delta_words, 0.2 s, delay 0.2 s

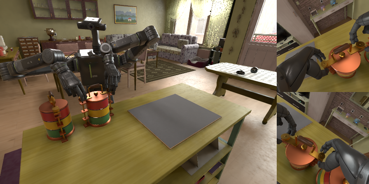R -281 326 622, 15 98 15, 68 1 -73, 34, tips 13 22 124, 24 71 125, 6 73 125, -10 42 59, -22 41 53. L -162 326 727, -17 98 -13, -64 0 77, 34, tips 16 -23 124, 24 -72 125, 6 -71 125, -10 -41 59, -22 -41 54. Base. Camera 508, 1 43 90, 100 -1 0

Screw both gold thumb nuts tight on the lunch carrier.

R right 1 up 1 near 3 ccw 43 close 1t502500500i500501500m500499500r500499505l500499505 L left 1 up 1 near 1 ccw 37 open 1t499501500i500501500m500499500r500501506l500501504 B500500500
